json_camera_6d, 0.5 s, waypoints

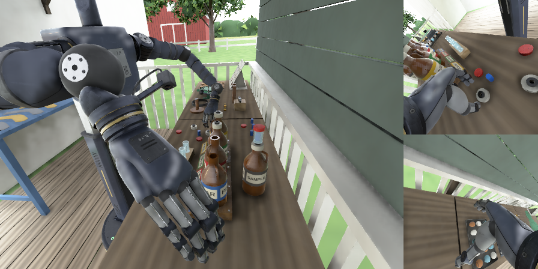R -37 116 283, 6 87 48, 76 27 -59, 96, tips 15 -26 115, 21 120 115, 4 120 116, -13 121 113, -28 116 93. L 45 -69 1176, 6 87 48, 46 -45 76, 51, tips 15 -14 124, 24 -80 125, 7 -80 126, -10 -40 66, -21 -39 60. Base. Camera 583, -6 -87 -48
{"right": {"position": [-0.037, 0.116, 0.283], "rotation": [0.648, -0.404, 0.646, 0.759, 0.270, -0.592], "gripper": 0.096, "thumb": [0.015, -0.026, 0.115], "index": [0.021, 0.120, 0.115], "middle": [0.004, 0.120, 0.116], "ring": [-0.013, 0.121, 0.113], "little": [-0.028, 0.116, 0.093]}, "left": {"position": [0.045, -0.069, 1.176], "rotation": [-0.885, -0.175, 0.432, 0.462, -0.453, 0.763], "gripper": 0.051, "thumb": [0.015, -0.014, 0.124], "index": [0.024, -0.080, 0.125], "middle": [0.007, -0.080, 0.126], "ring": [-0.010, -0.040, 0.066], "little": [-0.021, -0.039, 0.060]}, "base": [0.000, 0.000, 0.000]}

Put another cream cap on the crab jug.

{"right": {"position": [-0.037, 0.117, 0.283], "rotation": [0.648, -0.403, 0.646, 0.759, 0.271, -0.592], "gripper": 0.096, "thumb": [0.015, -0.026, 0.115], "index": [0.021, 0.120, 0.115], "middle": [0.004, 0.120, 0.116], "ring": [-0.013, 0.121, 0.113], "little": [-0.028, 0.117, 0.093]}, "left": {"position": [0.047, -0.018, 1.204], "rotation": [-0.891, -0.167, 0.422, 0.449, -0.457, 0.768], "gripper": 0.052, "thumb": [0.015, -0.014, 0.125], "index": [0.024, -0.080, 0.125], "middle": [0.007, -0.080, 0.126], "ring": [-0.010, -0.040, 0.066], "little": [-0.021, -0.039, 0.059]}, "base": [0.000, 0.000, 0.001]}
